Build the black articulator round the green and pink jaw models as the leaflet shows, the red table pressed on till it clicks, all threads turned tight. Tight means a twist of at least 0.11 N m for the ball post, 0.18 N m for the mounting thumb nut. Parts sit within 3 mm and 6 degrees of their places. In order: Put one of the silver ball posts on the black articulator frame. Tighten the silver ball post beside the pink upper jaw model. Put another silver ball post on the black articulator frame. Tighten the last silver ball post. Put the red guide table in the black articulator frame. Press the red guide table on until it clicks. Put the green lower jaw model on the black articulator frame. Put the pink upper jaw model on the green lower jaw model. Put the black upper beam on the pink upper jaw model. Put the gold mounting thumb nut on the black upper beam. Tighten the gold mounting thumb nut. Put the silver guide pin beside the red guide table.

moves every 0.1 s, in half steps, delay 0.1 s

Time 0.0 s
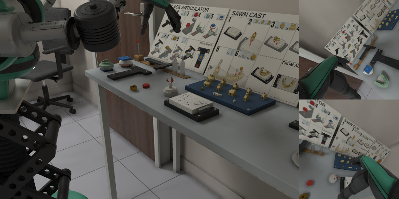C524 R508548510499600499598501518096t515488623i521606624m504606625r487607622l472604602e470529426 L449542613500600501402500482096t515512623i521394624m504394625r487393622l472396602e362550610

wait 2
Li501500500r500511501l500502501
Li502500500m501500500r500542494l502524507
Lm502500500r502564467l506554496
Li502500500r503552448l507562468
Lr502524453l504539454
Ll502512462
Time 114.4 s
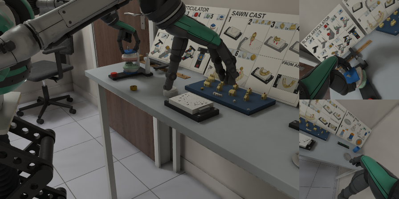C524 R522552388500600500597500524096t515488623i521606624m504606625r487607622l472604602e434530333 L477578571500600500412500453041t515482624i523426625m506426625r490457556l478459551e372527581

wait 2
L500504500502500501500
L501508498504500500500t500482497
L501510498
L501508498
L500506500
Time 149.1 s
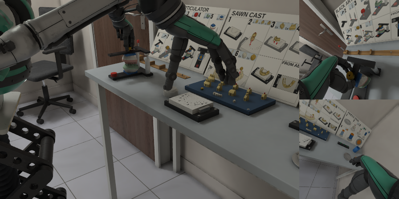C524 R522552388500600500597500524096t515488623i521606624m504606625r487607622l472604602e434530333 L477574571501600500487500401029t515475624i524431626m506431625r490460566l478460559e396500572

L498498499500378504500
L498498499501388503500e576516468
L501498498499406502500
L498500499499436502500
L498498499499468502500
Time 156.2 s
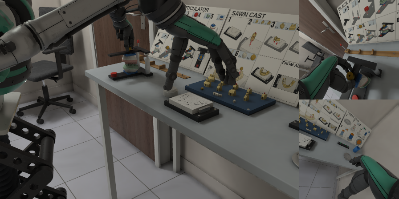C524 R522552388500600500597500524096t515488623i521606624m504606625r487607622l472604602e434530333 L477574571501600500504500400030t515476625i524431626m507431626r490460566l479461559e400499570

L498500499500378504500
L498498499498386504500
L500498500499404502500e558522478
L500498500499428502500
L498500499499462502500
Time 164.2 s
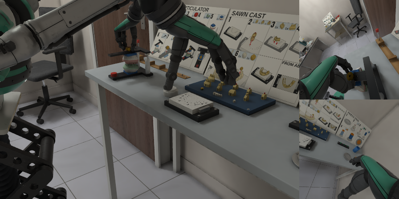C524 R522552388500600500597500524096t515488623i521606624m504606625r487607622l472604602e433530333 L477575571500600501582500443030t515476624i524431625m506432625r490460566l479461560e418500562

hold
L498498499498500499500
Lt500498500
Lt500499500i499504500m500504500
Li499505500m500505500
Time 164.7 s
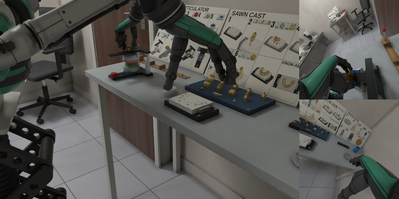C524 R522552388500600500597500524096t515488623i521606624m504606625r487607622l472604602e433530333 L477574570500600500584500446030t515476625i524431625m506432625r490460566l479461560e418501562

L497498501500502500500i500506500m500505500
Li500506500m500505500
L500498500500502500500i500506500m500505500
L500500500500504500500i500506500m500505500
L500500500500506500500t500497499i500501499m500501499
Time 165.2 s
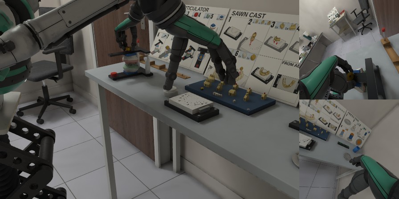C524 R522552388500600500597500524096t515488623i521606624m504606625r487607622l472604602e433530333 L477574571500600500583500444022t515477625i524440626m506439626r490460566l479461560e418501562

L500500500500508500500t501490498i499502499m500503498r500500499l500499499
L500500500500512500500t501485496i499504498m500505497r500500497l500500498
L500500500500530500500t501487497m500505498l501500497
L500498500500554500500t500489498r500500497l501500497
L500498500500584500500r500500497e452490524
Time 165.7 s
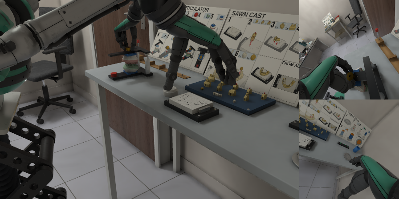C524 R522552388500600500597500524096t515488623i521606624m504606625r487607622l472604602e434530333 L477574571500600500569500427020t516474624i524439625m506439625r491460563l479461557e415499563

L500500500499604497500i499505498l500500497
L499500497499614497500t499488497i499506498m500506498r500500497
L499500497499618497500t499486497i499507498l500500498
L500500496499618497500t500485496m499507497r499500497l500499498
L500498496499618497500
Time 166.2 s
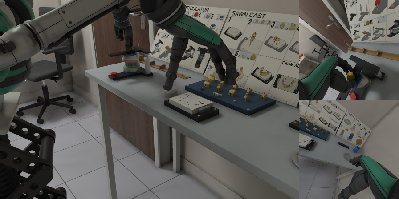C524 R522552388500600500597500524096t515488623i521606624m504606625r487607622l472604602e434530333 L477574571500600500479500402020t516474624i524439625m507439625r490460559l479461553e394501573

L500498494499618497500r500499498
L502498494499618497500m500508497l500499499
L502498494500614496500
L502498496500610496500t499487496i498508497r499499499l500499499
L502496496499606497500
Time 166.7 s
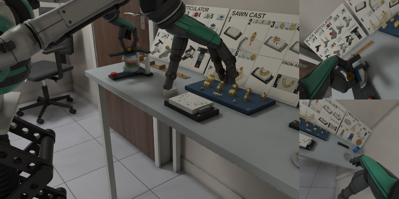C524 R522552388500600500597500524096t515488623i521606624m504606625r487607622l472604602e434530333 L477575571499600500406500465019t515473624i524439625m506438626r490459557l478459552e371525581

L500498496501602498500
L499498497501598498500t501486497i499507498r500499499l500499499
L497498501499598497500
L497498503498598499500e548438498
L497498501498602499500
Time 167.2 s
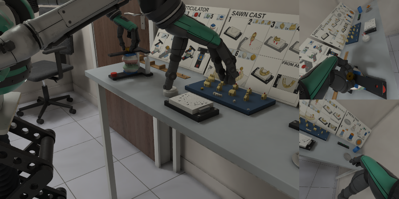C524 R522552388500600500597500524096t515488623i521606624m504606625r487607622l472604602e434530333 L477575570499600501413499549020t515474624i524440625m506439625r490458556l478458551e374521580

L500498500500606500500
L500498500499610497500
L501498498499614497500
L500498496498618499500
L500498494500618500500
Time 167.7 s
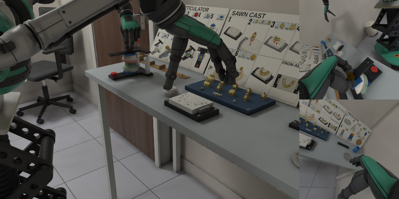C524 R522552388500600500597500524096t515488623i521606624m504606625r487607622l472604602e434530333 L477575570501600500491500600020t516474625i524440625m506439626r490458556l478458551e399512576

L499498497500604500500
L497498501499582502500
L497498503501548503500
L497498501501520503500
hold
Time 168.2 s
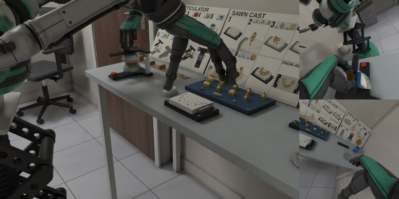C524 R522552388500600500597500524096t515488623i521606624m504606625r487607622l472604602e434530333 L477575570500600499548500588020t516474625i524440625m506439626r490458556l478458551e414513570

Lt498490498i499505499m500505498r500499499
hold
L497498501t499494499i499503499m500503499
L498498504502496501500t501499500i500500499m500501500r500501500
L498498504500486500500t501500500i500499500m500499500
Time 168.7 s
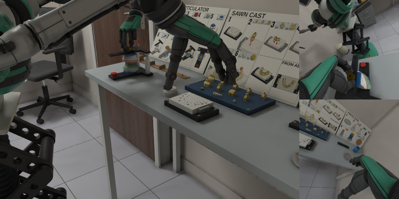C524 R522552388500600500597500524096t515488623i521606624m504606625r487607622l472604602e434530333 L477575570500600500547500588021t515475625i524440626m507439626r490457555l478458550e414513570

L499498502500468500500t501501500i500498500m500499500
L500498500500444500500t500502500i500498500m500498499
L500498500502414501500t500503500i500497500m500498499
L500500500500390500500i500493500m500493499r500501502l500500502
L500500500500380500500t500500499r500501506l500501503
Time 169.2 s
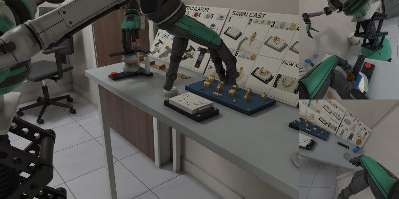C524 R522552388500600500597500524096t515488623i521606624m504606625r487607622l472604602e434530333 L477575570499600501492499600028t516478625i524435626m507434625r490458556l478458551e400513576

L498500499500382500500t500498500m500496500r500501505l501502506
L501498498500386500500i500499500l501501503e389528518
L502498496500392500500t499498500m500501500r500499504l501503504
L502498494501398498500l500501504
L502500494501402498500l500501503
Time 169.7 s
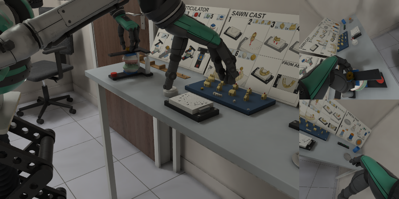C524 R522552388500600500597500524096t515488623i521606624m504606625r487607622l472604602e433530333 L477575571498600501413498549030t515476625i524431626m507431625r490459563l479461557e374521581

L504500495501404498500r500500502
L503498499500402500500l500500501
L502498501502400501500r500501501
L501498503502398501500
L498500504501394503500r500501501e545412495
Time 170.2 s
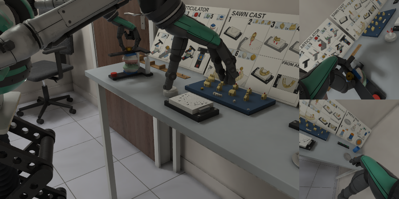C524 R522552388500600500597500524096t515488623i521606624m504606625r487607622l472604602e433530333 L477574570500600499406500465029t515475624i524431626m507431625r490459565l478461559e371524581

L497502503501388503500l501500500
L497502501501384503500
L498500504503380503500
L498500504503378503500
L499500502503380503500
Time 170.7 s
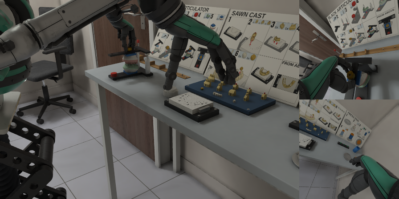C524 R522552388500600500597500524096t515488623i521606624m504606625r487607622l472604602e433530333 L477575571501600500480500402029t515475624i524431626m507431625r490460566l479461559e394500573

L500500500500380504500
L498500499500380504500e596502459
L498498499500382504500
L498500499499398502500
L500498500499422502500
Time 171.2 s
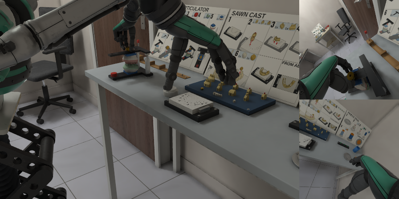C524 R522552388500600500597500524096t515488623i521606624m504606625r487607622l472604602e434530333 L477575571501600500571500430029t515475624i524431626m507431625r490460566l479461559e415500563

L498498499499456502500
L498498499499482502500
hold
hold
L500500500500502500500i500504500m500503500
L500502500500504500500i500506500m500505500
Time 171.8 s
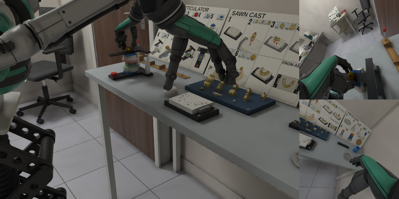C524 R522552388500600500597500524096t515488623i521606624m504606625r487607622l472604602e433530333 L477574571500600500584500446030t515476624i524431626m507431625r490460566l479461559e419501562

Li500506500m500505500
L500500500500502500500i500506500m500505500
L500498500500504500500i500506500m500505500
L500498500500506500500i500501500m500505500
L501500498500508500500m500503500
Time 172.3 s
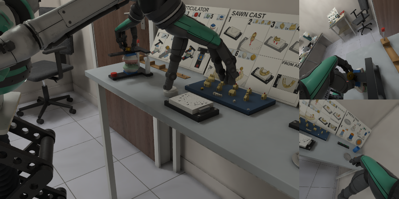C524 R522552388500600500597500524096t515488623i521606624m504606625r487607622l472604602e434530333 L477575571500600500582500443023t515476625i524438626m507438626r490460566l479461559e418501562

L502500496500512500500t501489498i499507498m499503498r500500499l500500499
L504500495498528499500t502481495i498512496m499507496r500500497l500500497
L505500493499550497500t502481495m499508496
L504498495499580497500t502481494i497514495m500510495r500500497
L504498495499602497500t502480493i497515494r500500497l501499497
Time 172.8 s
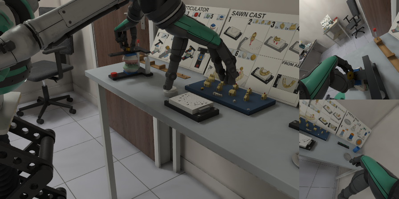C524 R522552388500600500597500524096t515488623i521606624m504606625r487607622l472604602e434530333 L477575570500600500565500424019t515472624i525438626m506439625r490460563l479461557e413499564

L503498497499614497500t502479493i497516494m500511495
L504498495499618497500r500500497
L505498493499620497500i497518494r500500497l500500498
L507498492499620497500
L506498491499618497500t499479493i498520493m499505498r500499497l500500498
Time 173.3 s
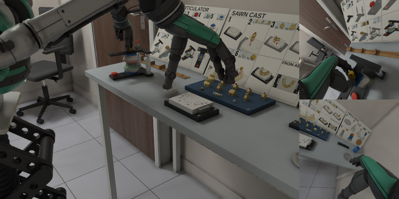C524 R521552388500600500597500524096t515488623i521606624m504606625r487607622l472604602e434530333 L477575570499600500472500404016t517471624i523435627m506445622r491460559l479460553e390502574

L506498491500618496500t502480494i498518494m500501500l500499498e391604540
L506498491500616496500t503485495i498517494m500502500e404618530
L503500493499612497500i499509497m500504499r499499499l500499499e430614517
L500500494499604497500t501492497i499510497m499505498l500499499e457584506
L500500496499580497500m499506498r499499499
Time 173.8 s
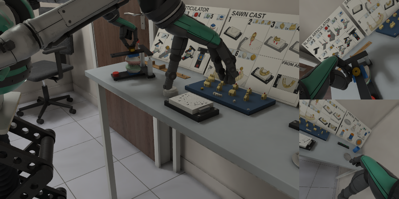C524 R521552388500600500597500524096t515488623i521606624m504606625r487607622l472604602e433530333 L478575570499600501405499470000t516455620i523448624m506449622r490459557l479459551e371526581

L500498496499542497500t502490496i498509497r500498499
L500500494i498509497m500506498
Lt500510505i501496502m501494504r500500502l500501502
Lt500505504i501500501m501499503r500503510l501503509
L501498498500500500500i502499501
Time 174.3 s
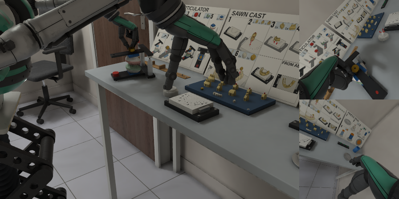C524 R522552388500600500597500524096t515488623i521606624m504606625r487607622l472604602e433530333 L478574570500600501400500496000t515458621i522450624m505450623r490457556l478459551e370528581

Lt500497501i501500501
L499500497t500496500
Lt500495500
Lt501491497i500502499m500504498l500499499
L500500496t502486495i499505498m499507497r500500497l500500497
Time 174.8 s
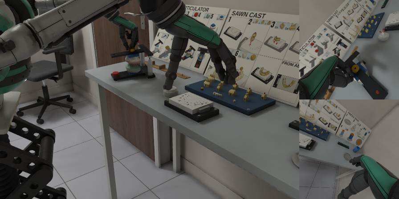C524 R522552388500600500597500524096t515488623i521606624m504606625r487607622l472604602e433530333 L478574570500600501400500496000t514460625i523451625m506449625r490460566l479461559e370528581

Lt501495498i500501499m500502499l501500497
L501500498r500500497l501500497
L499500502r500500497
L499500502t501496499r500499498
L499500502i500500501l500499499
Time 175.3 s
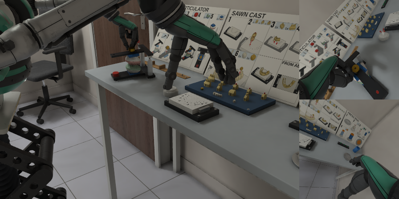C524 R522552388500600500597500524096t515488623i521606624m504606625r487607622l472604602e433530333 L478574571500600501400500496000t514460624i523452624m506450625r490460561l479461555e369529581

L501500503r500499499
L500500504
L500500504
L500500504
L500498504
